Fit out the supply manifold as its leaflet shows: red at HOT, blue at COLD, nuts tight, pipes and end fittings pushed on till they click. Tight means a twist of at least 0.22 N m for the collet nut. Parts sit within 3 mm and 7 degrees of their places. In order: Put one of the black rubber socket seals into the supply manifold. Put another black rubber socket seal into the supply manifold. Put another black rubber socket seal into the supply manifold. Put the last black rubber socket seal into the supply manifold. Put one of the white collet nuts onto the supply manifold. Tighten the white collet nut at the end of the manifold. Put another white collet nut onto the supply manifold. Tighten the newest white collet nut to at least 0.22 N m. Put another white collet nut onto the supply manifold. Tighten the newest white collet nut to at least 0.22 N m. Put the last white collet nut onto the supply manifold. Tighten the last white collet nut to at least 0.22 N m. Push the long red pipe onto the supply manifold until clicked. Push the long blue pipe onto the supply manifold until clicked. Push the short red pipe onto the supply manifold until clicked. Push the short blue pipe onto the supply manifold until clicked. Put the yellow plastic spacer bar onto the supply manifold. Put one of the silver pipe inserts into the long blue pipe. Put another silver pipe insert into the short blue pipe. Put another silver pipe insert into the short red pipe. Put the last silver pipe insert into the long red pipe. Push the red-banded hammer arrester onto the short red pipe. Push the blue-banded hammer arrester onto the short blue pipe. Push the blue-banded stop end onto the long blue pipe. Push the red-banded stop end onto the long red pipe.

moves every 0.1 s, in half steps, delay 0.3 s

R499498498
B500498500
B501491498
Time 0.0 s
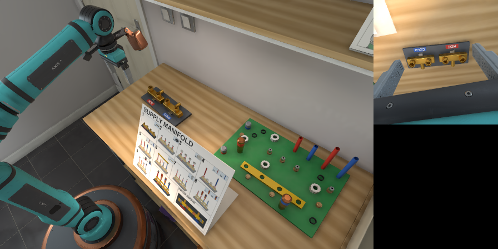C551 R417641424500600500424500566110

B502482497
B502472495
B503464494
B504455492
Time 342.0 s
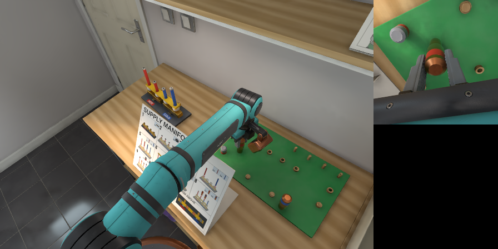C551 R532695370500600500581500559029

R497454498
R490438500
R477438508
R449446520
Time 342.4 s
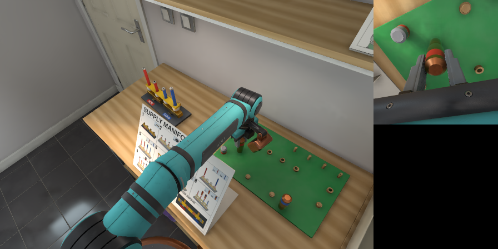C551 R532694371500600500581500559029

R419450533
R394456542500498500500
R384460545
R380462546
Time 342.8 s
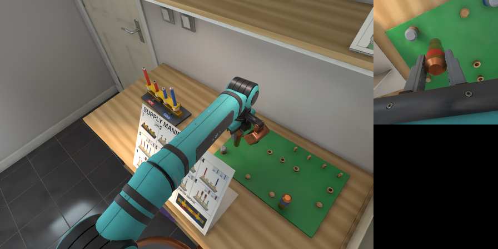C551 R526684373500600500581500559029

R380464546
R379464547
R379466547502498501500
R381464551
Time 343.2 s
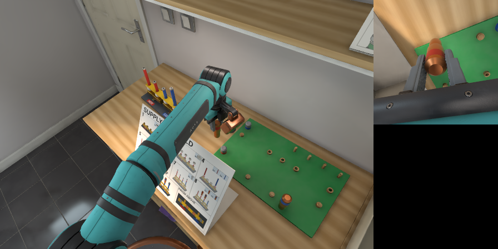C551 R506677381501600500581500559029

R384464556
R390464565499498502500
R395466574
R401466583500496503500
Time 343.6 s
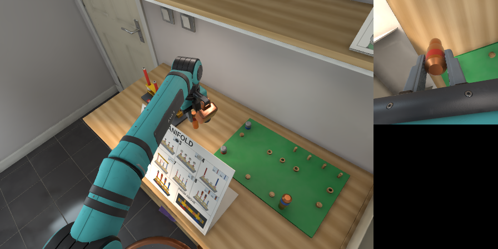C551 R485671390501600500580499560029

R408464589
R417464596502498501500
R425464604
R433466610502498501500
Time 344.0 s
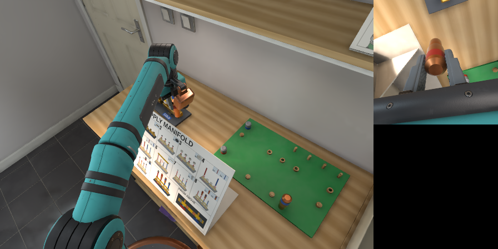C551 R467665404500600500579500561029

R440466613
R446468615502498501500
R447468616
R451474611
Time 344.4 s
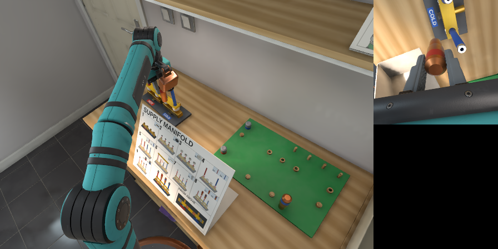C551 R453659422500600500579500561029

R455480599
R466490575
R476498550
R490500523
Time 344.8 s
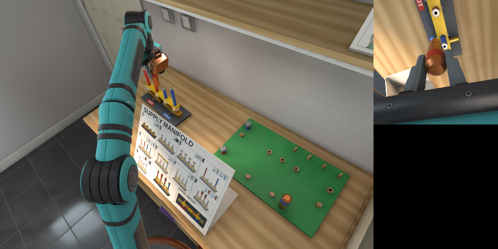C551 R444654443500600500579500562029

hold
hold
hold
hold
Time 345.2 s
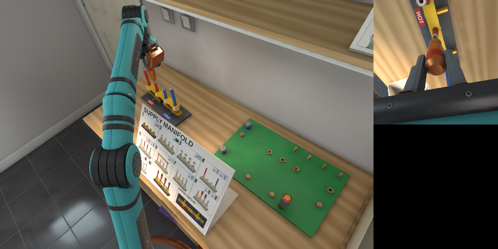C551 R440654452500600500578500562029

R495508503
R492518507
R492522507
R496518502
R500508497
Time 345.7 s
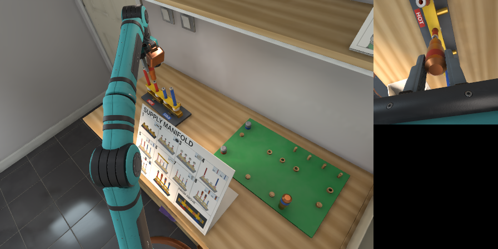C551 R440655452500600500579500562029

R500502497501500498500
R500498497
hold
hold
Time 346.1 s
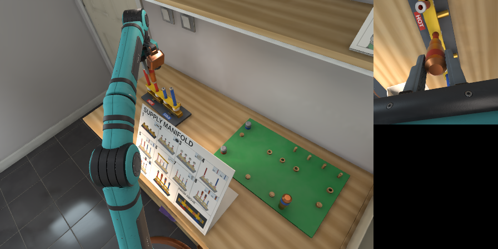C551 R439659453500600500579500562029

hold
hold
R501496496
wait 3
R501496496
hold
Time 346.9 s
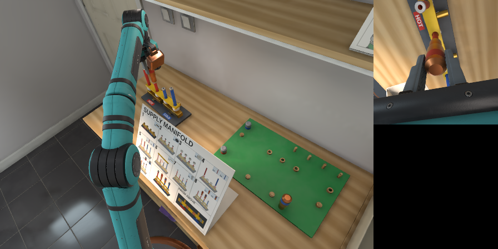C551 R439659453501600500579499562029

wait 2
R498498496
R498500496
R498504496
R500510497
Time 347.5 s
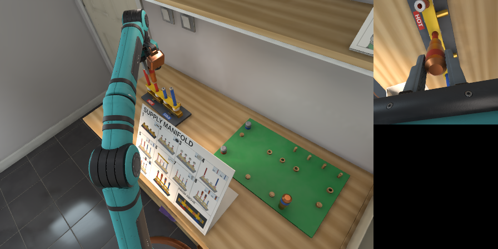C551 R440659453501600500579499562029

R500516497
R500522497
R500524497
R500524497
